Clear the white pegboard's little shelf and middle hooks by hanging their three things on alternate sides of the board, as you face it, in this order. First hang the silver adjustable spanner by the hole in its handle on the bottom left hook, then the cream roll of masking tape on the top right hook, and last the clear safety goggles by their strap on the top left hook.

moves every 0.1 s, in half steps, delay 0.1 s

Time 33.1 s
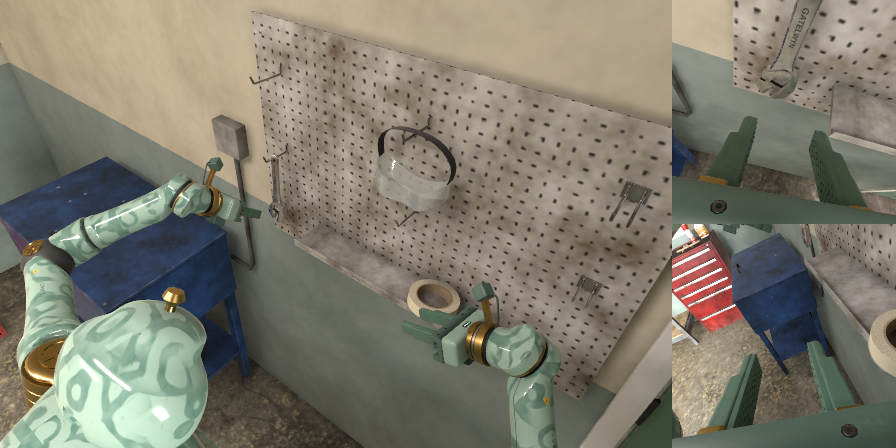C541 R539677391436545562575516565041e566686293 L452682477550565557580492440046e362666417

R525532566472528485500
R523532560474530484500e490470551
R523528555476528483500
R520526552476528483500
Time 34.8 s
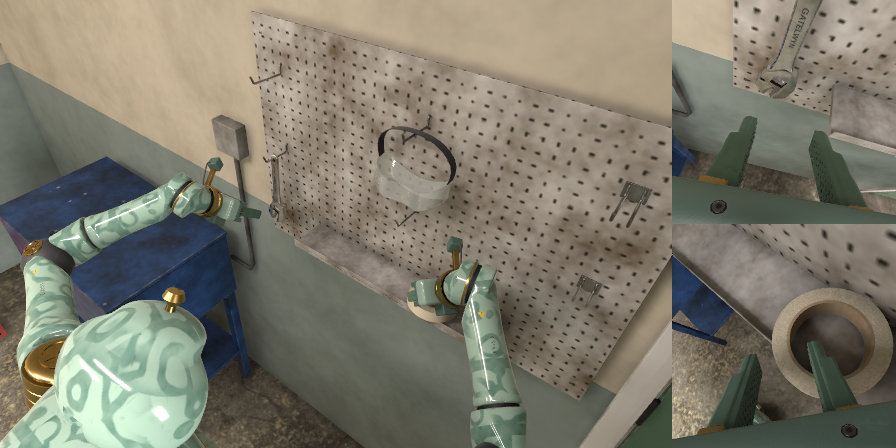C541 R547694418476579557596512524041e558673317 L452682477550565557580491440046e362666417

R487526517
R489526515
R493526510
R493524507
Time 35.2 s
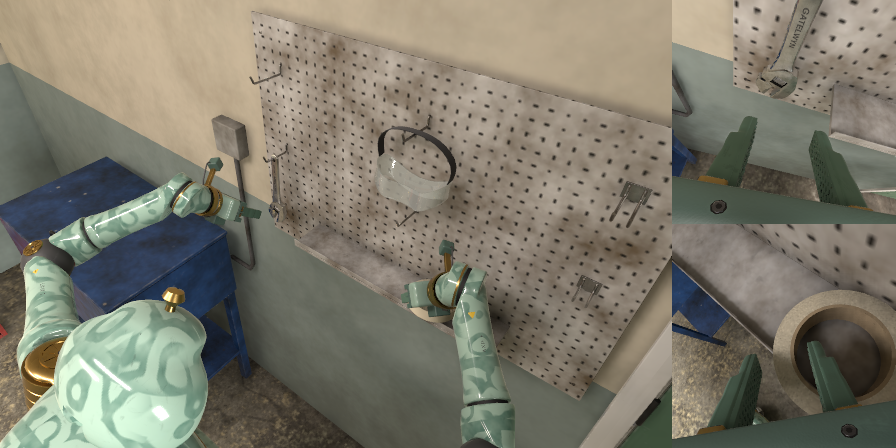C541 R545699421476579557596513524041e556675319 L452682477550565557580491440046e362666417

R495522506
R496512505
hold
hold
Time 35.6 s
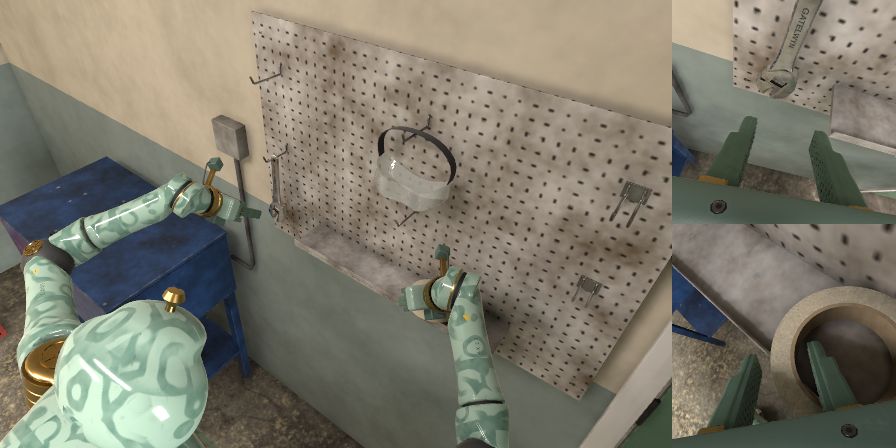C541 R544702422476579557596513524041e555677320 L452682477550565557580491440046e362666417

R500498497500500500460
hold
hold
R500500500
